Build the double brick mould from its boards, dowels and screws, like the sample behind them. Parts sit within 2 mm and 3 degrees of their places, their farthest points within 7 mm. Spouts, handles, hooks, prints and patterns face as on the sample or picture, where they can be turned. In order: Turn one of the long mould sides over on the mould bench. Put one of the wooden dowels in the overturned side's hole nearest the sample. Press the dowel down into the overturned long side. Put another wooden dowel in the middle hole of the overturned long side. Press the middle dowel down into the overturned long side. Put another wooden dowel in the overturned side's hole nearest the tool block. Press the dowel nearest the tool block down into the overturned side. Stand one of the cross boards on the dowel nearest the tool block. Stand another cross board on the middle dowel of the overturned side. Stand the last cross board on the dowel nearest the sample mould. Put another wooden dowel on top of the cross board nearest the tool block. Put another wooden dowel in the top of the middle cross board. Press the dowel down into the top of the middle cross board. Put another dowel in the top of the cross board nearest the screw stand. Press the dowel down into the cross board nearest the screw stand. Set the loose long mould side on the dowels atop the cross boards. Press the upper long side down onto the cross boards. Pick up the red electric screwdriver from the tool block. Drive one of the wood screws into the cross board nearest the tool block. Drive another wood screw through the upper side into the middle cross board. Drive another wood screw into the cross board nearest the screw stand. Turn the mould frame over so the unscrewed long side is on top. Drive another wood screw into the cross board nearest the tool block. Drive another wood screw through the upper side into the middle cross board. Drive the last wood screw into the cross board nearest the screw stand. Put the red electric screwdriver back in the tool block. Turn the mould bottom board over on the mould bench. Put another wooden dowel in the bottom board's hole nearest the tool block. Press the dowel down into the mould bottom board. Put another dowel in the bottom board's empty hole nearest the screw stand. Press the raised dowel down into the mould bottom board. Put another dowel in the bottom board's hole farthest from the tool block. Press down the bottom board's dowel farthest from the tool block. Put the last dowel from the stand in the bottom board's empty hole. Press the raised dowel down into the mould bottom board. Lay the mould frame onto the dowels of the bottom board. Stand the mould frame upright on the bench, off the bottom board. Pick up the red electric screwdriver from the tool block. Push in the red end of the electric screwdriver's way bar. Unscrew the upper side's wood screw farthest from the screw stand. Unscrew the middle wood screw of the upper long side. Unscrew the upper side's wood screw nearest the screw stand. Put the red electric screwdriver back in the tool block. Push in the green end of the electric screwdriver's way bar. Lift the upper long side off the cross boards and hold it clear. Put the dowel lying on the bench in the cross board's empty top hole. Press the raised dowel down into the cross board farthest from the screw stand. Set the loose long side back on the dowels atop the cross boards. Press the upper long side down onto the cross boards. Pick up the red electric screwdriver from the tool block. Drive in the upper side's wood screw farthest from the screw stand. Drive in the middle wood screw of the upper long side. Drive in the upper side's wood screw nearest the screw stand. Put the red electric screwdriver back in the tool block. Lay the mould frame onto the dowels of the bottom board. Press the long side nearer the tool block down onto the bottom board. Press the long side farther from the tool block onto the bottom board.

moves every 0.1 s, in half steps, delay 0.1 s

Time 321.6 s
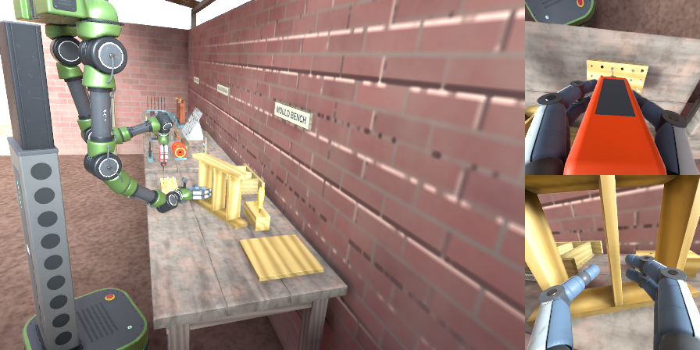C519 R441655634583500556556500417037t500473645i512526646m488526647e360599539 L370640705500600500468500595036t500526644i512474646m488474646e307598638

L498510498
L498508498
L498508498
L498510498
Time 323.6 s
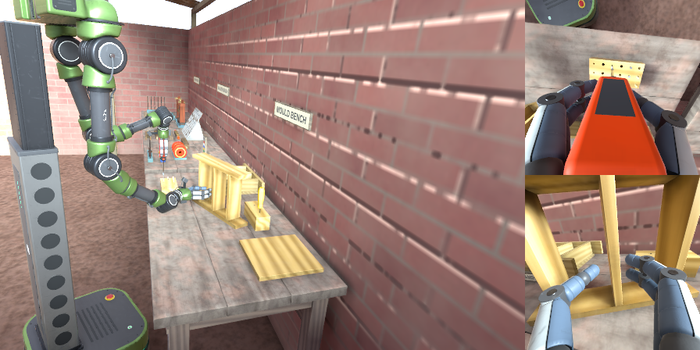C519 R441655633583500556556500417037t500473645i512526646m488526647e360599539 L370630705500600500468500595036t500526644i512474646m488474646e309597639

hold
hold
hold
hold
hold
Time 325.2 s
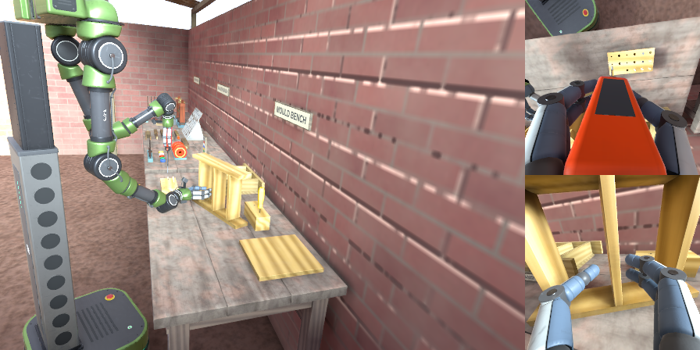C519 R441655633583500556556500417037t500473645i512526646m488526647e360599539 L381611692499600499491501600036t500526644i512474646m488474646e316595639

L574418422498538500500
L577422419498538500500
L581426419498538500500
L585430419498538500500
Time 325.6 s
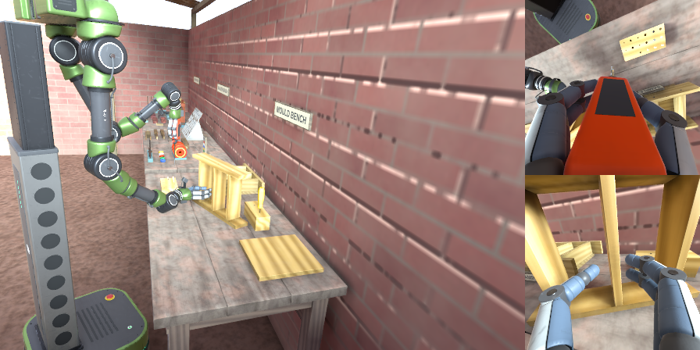C519 R441655634583500556556500417037t500473645i512526646m488526647e360599539 L394597678498600498514503599036t500526644i512474646m488474646e327592639

L587434419498538500500
L589438419500538498500
L590442421500538498500
R498498500 L594446420500538498500
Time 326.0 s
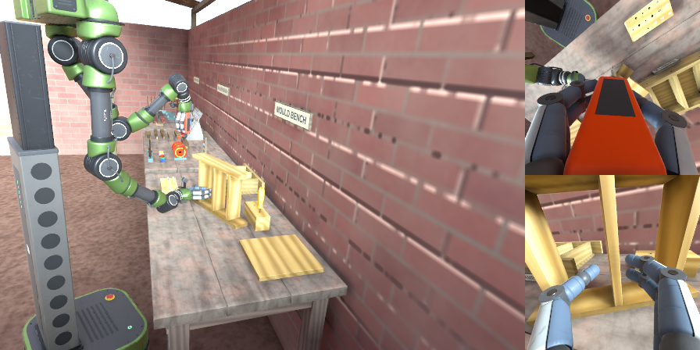C519 R441655633583500556556500417037t500473645i512526646m488526647e360599539 L410586664497600498536503593036t500526644i512474646m488474646e340585636

L596450420500536498500
L598454420500536498500
L600458420500536498500
L602462422500536498500
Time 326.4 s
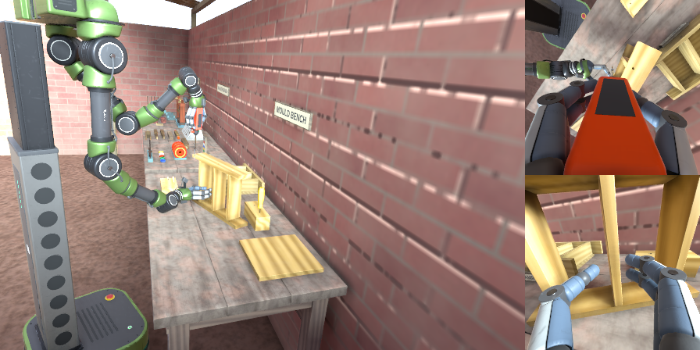C519 R442655633583500556556500417037t500473645i512526646m488526647e360599539 L429577648497600499558503581036t500526644i512474646m488474646e355574630

L602466422500534498500
L604470424500534496500
L604472424500534496500
L606476426500534496500
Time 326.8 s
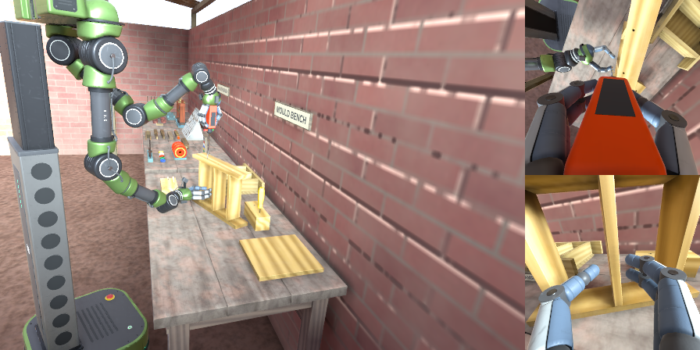C519 R442655633583500556556500417037t500473645i512526646m488526647e360599539 L446573636497600499572503569036t500526644i512474646m488474646e364566625

L606480426500532496500
L604484430500530494500
L596490436500528494500
L569514454500520496500
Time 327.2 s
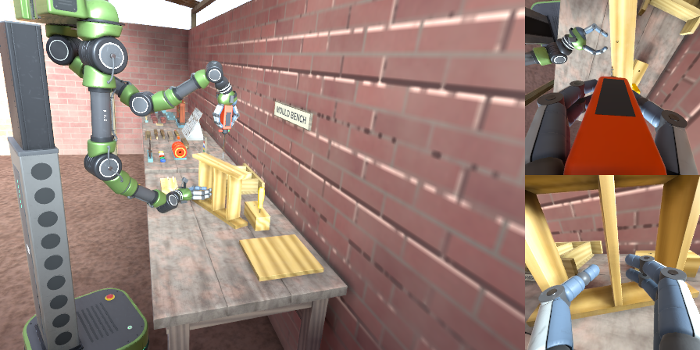C519 R442655633583500556556500417037t500473645i512526646m488526647e360599539 L465570623498600500585502553036t500526644i512474646m488474646e373551620

L540536472500512496500
L516536491
hold
L498502502500500498500
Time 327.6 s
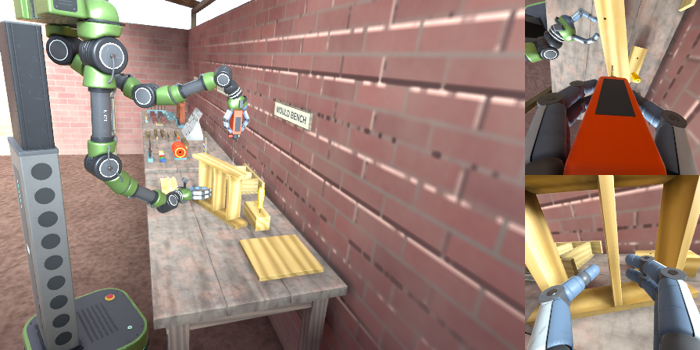C519 R442655633583500556556500417037t500473645i512526646m488526647e360599539 L475574617499600500589501545036t500526644i512474646m488474646e377544617

hold
hold
L492500498500500498500
L488504497
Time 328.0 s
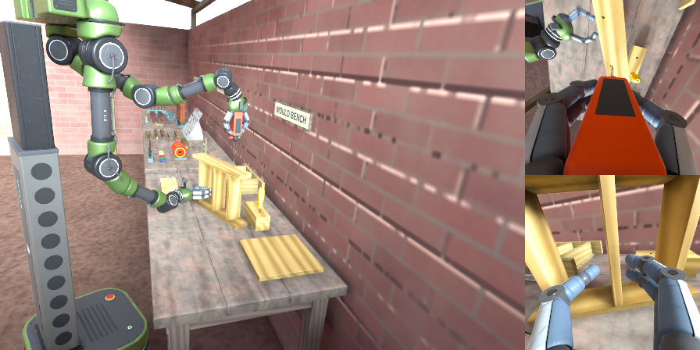C519 R442655633583500556556500417037t500473645i512526646m488526647e360599539 L475575617500600500589500545036t500526644i512474646m488474646e377544617

L488510497
L490510499
L494508500
L496506500
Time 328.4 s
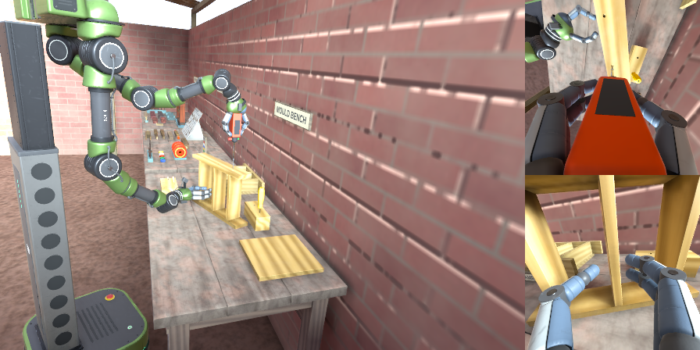C519 R442655633583500556556500417037t500473645i512526646m488526647e360599539 L474577616500600500589500545036t500526644i512474646m488474646e376547617

L496506500
L496506500
L496506500
L496504500
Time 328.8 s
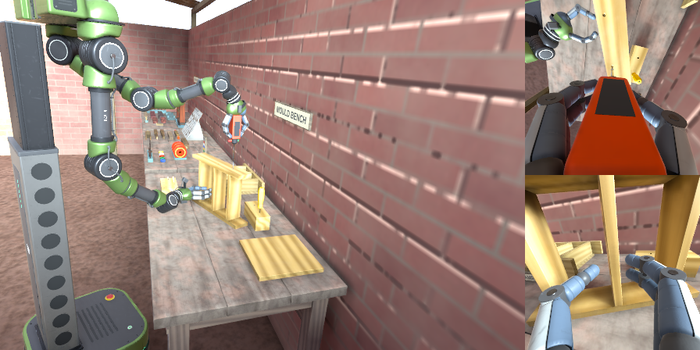C519 R442655633583500556556500417037t500473645i512526646m488526647e360599539 L474579616500600500589500545036t500526644i512474646m488474646e375547617

hold
hold
hold
hold
